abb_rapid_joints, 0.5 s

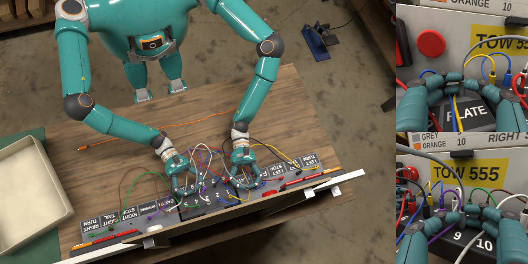R joints 108 34 -115 83 -21 -63 -137, 723 -4 66, 95 30 1, 30 -95 10, 5, tips 0 -11 128, 12 11 130, -12 11 130. L joints 102 51 -112 80 -35 -53 -125, 766 170 67, 97 -22 2, -22 -97 -3, 3, tips 0 11 129, 12 -8 131, -12 -10 131. Torso joints 419. Base. Camera 884 -59 1110, -33 12 -94, 30 95 1
T_ROB_R: MoveAbsJ [107.8,34.0,-115.0,82.6,-21.5,-62.7,-137.1], vmax, fine, tool0;
T_ROB_R: g_MoveTo 4.5;
T_ROB_R: Set_thumb [0.0,-10.6,127.6];
T_ROB_R: Set_index [11.5,10.8,129.7];
T_ROB_R: Set_middle [-11.5,11.2,129.6];
T_ROB_L: MoveAbsJ [101.7,51.0,-112.5,80.2,-34.8,-52.8,-125.0], vmax, fine, tool0;
T_ROB_L: g_MoveTo 3.5;
T_ROB_L: Set_thumb [0.0,11.4,129.4];
T_ROB_L: Set_index [11.5,-7.9,130.6];
T_ROB_L: Set_middle [-11.5,-10.4,130.8];
Set_torso [418.9];
Set_base [0.0,0.0,0.0];

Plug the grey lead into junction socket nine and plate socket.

T_ROB_R: MoveAbsJ [107.8,34.0,-115.0,82.8,-20.6,-62.0,-137.5], vmax, fine, tool0;
T_ROB_R: g_MoveTo 0.0;
T_ROB_R: Set_thumb [0.0,6.2,115.5];
T_ROB_R: Set_index [11.5,-3.3,121.1];
T_ROB_R: Set_middle [-11.5,-4.6,120.4];
T_ROB_L: MoveAbsJ [101.7,51.0,-112.5,80.2,-34.5,-52.3,-125.2], vmax, fine, tool0;
T_ROB_L: g_MoveTo 0.0;
T_ROB_L: Set_thumb [0.0,-7.2,115.5];
T_ROB_L: Set_index [11.5,7.4,120.1];
T_ROB_L: Set_middle [-11.5,7.3,120.4];
Set_torso [416.9];
Set_base [0.1,0.2,0.0];
